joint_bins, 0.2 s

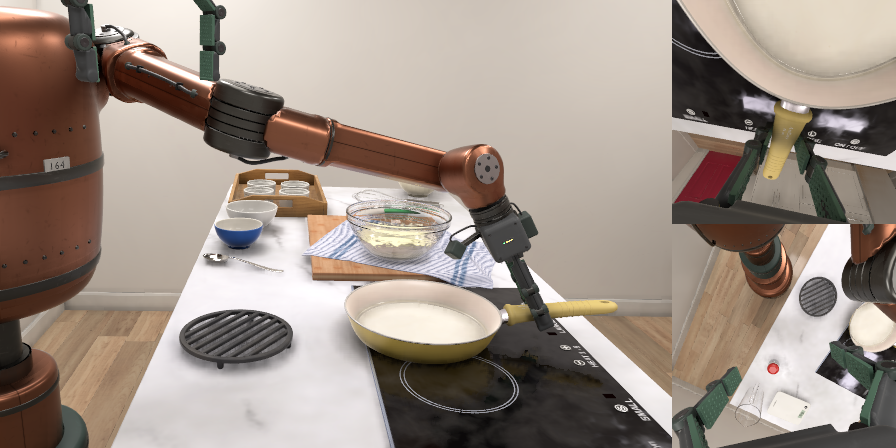R joints 117 37 -82 72 -61 98 -120, 509 31 412, 0 0 -100, 0 100 0, 138. L joints 84 9 117 67 109 49 150, 766 573 54, 39 31 -87, -63 78 0, 37. Torso joints 491. Camera 1104 -350 450, -62 73 -27, 75 66 4

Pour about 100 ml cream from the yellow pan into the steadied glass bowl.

128 128 128 128 128 128 128 255 128 126 129 126 138 133 103 0 128
